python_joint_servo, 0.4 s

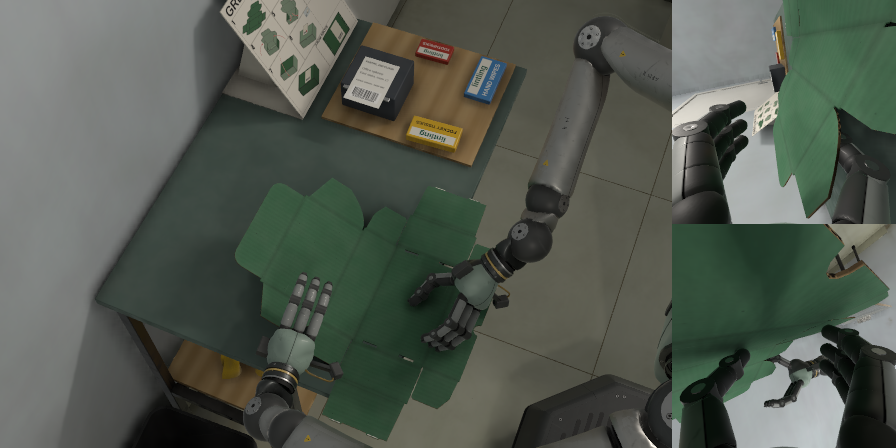R joints 74 36 -122 118 15 -37 0, 488 52 830, 55 66 -51, -64 73 25, 82, tips 0 -50 145, 23 50 146, 0 50 147, -23 50 147. L joints 64 37 -88 53 -12 62 39, 684 123 888, 14 -98 -14, 23 17 -96, 88, tips 0 55 145, 23 -51 147, 0 -51 147, -23 -51 147. Torso joints 700. Base. Camera 284 731 2371, 24 -45 -86, -92 -40 -5
right.servo_j([1.288, 0.628, -2.137, 2.067, 0.269, -0.640, -0.001])
right.gripper.move(0.082)
right.move_thumb(0.000, -0.050, 0.145)
right.move_index(0.023, 0.050, 0.146)
right.move_middle(0.000, 0.050, 0.147)
right.move_ring(-0.023, 0.050, 0.147)
left.servo_j([1.111, 0.643, -1.533, 0.920, -0.215, 1.091, 0.686])
left.gripper.move(0.088)
left.move_thumb(0.000, 0.055, 0.145)
left.move_index(0.023, -0.051, 0.147)
left.move_middle(0.000, -0.051, 0.147)
left.move_ring(-0.023, -0.051, 0.147)
torso.move(0.700)
base.move(0.000, 0.000, 0.000)

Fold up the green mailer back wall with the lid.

right.servo_j([1.276, 0.625, -2.138, 2.032, 0.243, -0.582, 0.053])
right.gripper.move(0.092)
right.move_thumb(0.000, -0.060, 0.145)
left.servo_j([1.092, 0.668, -1.498, 0.944, -0.196, 1.256, 0.663])
left.gripper.move(0.103)
left.move_thumb(0.000, 0.063, 0.145)
left.move_index(0.023, -0.059, 0.147)
left.move_middle(0.000, -0.059, 0.147)
left.move_ring(-0.023, -0.059, 0.147)
torso.move(0.699)
